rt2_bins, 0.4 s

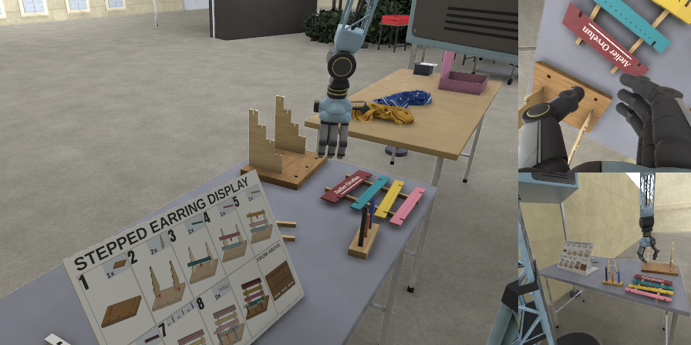R 710 -47 161, 11 -5 -99, -85 51 -12, 58, tips 0 -48 176, 30 34 178, 0 33 178, -30 34 178. Base. Camera -296 690 662, 81 -39 -44, -43 -90 1

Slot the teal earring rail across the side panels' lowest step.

0 91 89 101 128 136 228 178 128 132 127 128 125 128 128 125 128 128 125 128 128 128 128
